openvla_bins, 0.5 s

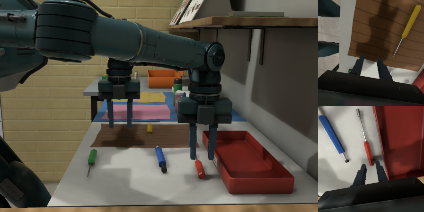R 93 103 756, -1 98 21, 100 1 0, 28. L -107 48 970, 0 98 22, 100 -1 6, 38. Base. Camera 315, 1 -98 -21

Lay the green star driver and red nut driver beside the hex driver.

128 128 128 128 128 128 64 87 147 53 128 123 127 89 128 128 128
